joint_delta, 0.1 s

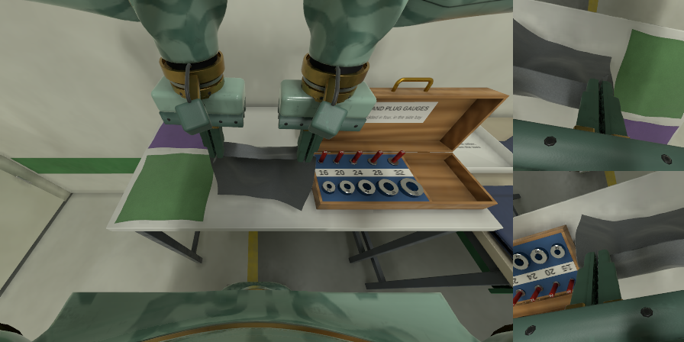R joints 128 30 -98 121 -94 101 -121, 352 -87 246, -1 0 -100, 5 100 0, 3. L joints 132 26 -101 118 -91 97 -126, 362 74 247, 0 1 -100, 5 100 1, 2. Torso joints 313. Base. Head 0 54. Camera 148 0 479, 58 0 -81, 0 -100 0

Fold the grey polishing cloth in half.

R483499486499483484500499 L481496486498483483504499 E500500
